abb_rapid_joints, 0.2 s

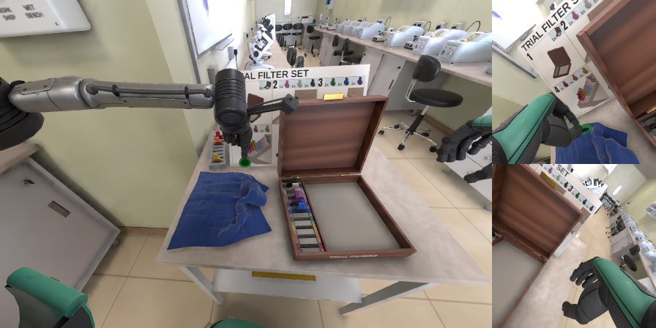R joints 82 79 -53 117 80 -72 23, 519 -295 180, 1 0 -100, 97 25 1, 40, tips 15 19 124, 21 74 125, 4 74 125, -12 75 122, -28 77 109. L joints 126 48 -107 120 66 -83 92, 523 151 134, 0 1 -100, -94 -34 0, 0, tips 15 -39 125, 16 -55 126, 6 -44 69, -10 -41 62, -21 -40 56. Torso joints 175. Base. Head 17 31. Camera 179 26 425, 70 25 -67, 28 -96 -6
T_ROB_R: MoveAbsJ [82.5,78.6,-53.3,116.7,79.7,-72.3,23.5], vmax, fine, tool0;
T_ROB_R: g_MoveTo 40.2;
T_ROB_R: Set_thumb [15.2,19.1,124.1];
T_ROB_R: Set_index [21.0,74.1,125.2];
T_ROB_R: Set_middle [4.1,74.3,125.1];
T_ROB_R: Set_ring [-12.4,75.0,121.7];
T_ROB_R: Set_little [-27.6,76.9,109.4];
T_ROB_L: MoveAbsJ [125.6,48.4,-107.5,119.6,66.3,-83.3,92.2], vmax, fine, tool0;
T_ROB_L: g_MoveTo 0.0;
T_ROB_L: Set_thumb [15.0,-39.2,124.7];
T_ROB_L: Set_index [16.3,-55.5,125.6];
T_ROB_L: Set_middle [6.1,-44.1,69.2];
T_ROB_L: Set_ring [-9.8,-40.8,61.8];
T_ROB_L: Set_little [-21.0,-40.2,55.5];
Set_torso [175.4];
Set_base [0.0,0.0,0.0];
Set_head [16.8,30.6];

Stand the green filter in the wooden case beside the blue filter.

T_ROB_R: MoveAbsJ [82.5,78.7,-53.3,116.7,79.8,-72.2,23.4], vmax, fine, tool0;
T_ROB_R: g_MoveTo 40.3;
T_ROB_R: Set_thumb [15.3,18.7,124.1];
T_ROB_R: Set_index [20.9,74.0,125.3];
T_ROB_R: Set_middle [4.1,74.5,125.2];
T_ROB_R: Set_ring [-12.4,74.8,121.7];
T_ROB_R: Set_little [-27.6,76.8,109.4];
T_ROB_L: MoveAbsJ [125.9,40.5,-106.0,121.8,68.9,-86.6,100.3], vmax, fine, tool0;
T_ROB_L: Set_thumb [15.9,-43.9,123.2];
T_ROB_L: Set_index [16.9,-51.1,124.2];
T_ROB_L: Set_middle [6.0,-44.0,69.8];
T_ROB_L: Set_ring [-9.8,-40.8,61.7];
T_ROB_L: Set_little [-20.7,-40.3,55.4];
Set_base [-0.1,0.0,0.0];
Set_head [16.7,30.6];
